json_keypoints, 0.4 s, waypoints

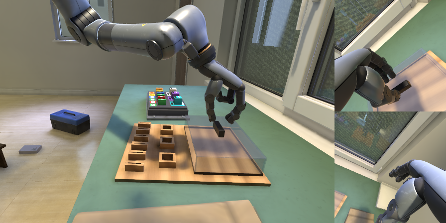R 505 21 1368, 0 0 -100, 100 0 0, 96, tips 17 -13 122, 29 106 124, 6 107 125, -18 107 121. L 558 210 882, 0 0 -100, -99 -15 0, 26, tips 17 -25 124, 25 -68 125, 6 -68 125, -13 -40 67. Camera 476 -239 1054, -11 93 -36, 99 13 5
{"right": {"points": [504.7, 20.8, 1487.8, 446.7, 20.7, 1367.8, 562.7, 20.7, 1367.8], "thumb": [16.8, -12.7, 121.9], "index": [29.1, 105.9, 123.5], "middle": [5.6, 107.0, 124.6], "ring": [-18.0, 106.8, 121.1]}, "left": {"points": [557.4, 209.6, 1002.0, 534.8, 206.2, 882.0, 580.6, 213.0, 882.1], "thumb": [16.9, -25.2, 124.1], "index": [25.4, -68.0, 124.6], "middle": [5.6, -67.9, 124.9], "ring": [-13.1, -40.3, 66.7]}}

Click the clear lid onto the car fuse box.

{"right": {"points": [504.9, 20.5, 1487.7, 446.9, 20.4, 1367.7, 562.9, 20.5, 1367.7]}, "left": {"points": [554.0, 208.6, 980.0, 531.3, 205.0, 859.9, 577.0, 212.2, 860.0], "thumb": [16.9, -24.8, 124.1], "index": [25.7, -68.4, 125.1], "ring": [-13.3, -40.2, 65.9]}}
